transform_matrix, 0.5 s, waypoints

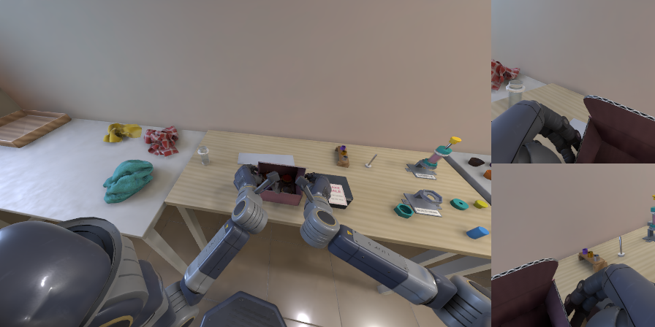R 538 -58 117, 64 46 -61, 70 -67 23, 8, tips 16 34 124, 24 59 126, 6 55 124, -10 40 64, -21 39 58. L 515 110 119, 74 -26 -61, -49 -84 -23, 7, tips 16 -36 124, 24 -61 126, 6 -55 124, -10 -40 62, -21 -40 57. Base. Camera 110 25 579, 68 22 -70, 31 -95 0
right matrix: 0.306 0.703 0.643 0.538 0.580 -0.672 0.459 -0.058 0.755 0.233 -0.613 0.117; gripper: 0.008; thumb: 0.016 0.034 0.124; index: 0.024 0.059 0.126; middle: 0.006 0.055 0.124; ring: -0.010 0.040 0.064; little: -0.021 0.039 0.058
left matrix: 0.455 -0.488 0.745 0.515 -0.472 -0.842 -0.263 0.110 0.755 -0.231 -0.613 0.119; gripper: 0.007; thumb: 0.016 -0.036 0.124; index: 0.024 -0.061 0.126; middle: 0.006 -0.055 0.124; ring: -0.010 -0.040 0.062; little: -0.021 -0.040 0.057
base: 0.000 0.000 0.000

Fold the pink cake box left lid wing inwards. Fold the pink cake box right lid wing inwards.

right matrix: 0.243 0.692 0.680 0.530 0.576 -0.667 0.473 -0.056 0.780 0.277 -0.561 0.090; gripper: 0.000; thumb: 0.015 0.036 0.123; index: 0.023 0.054 0.124; middle: 0.006 0.054 0.124; ring: -0.010 0.041 0.058; little: -0.021 0.041 0.053
left matrix: 0.390 -0.488 0.781 0.509 -0.489 -0.828 -0.273 0.105 0.780 -0.276 -0.562 0.091; gripper: 0.000; thumb: 0.015 -0.037 0.124; index: 0.023 -0.055 0.124; middle: 0.006 -0.057 0.125; ring: -0.010 -0.041 0.059; little: -0.021 -0.041 0.054
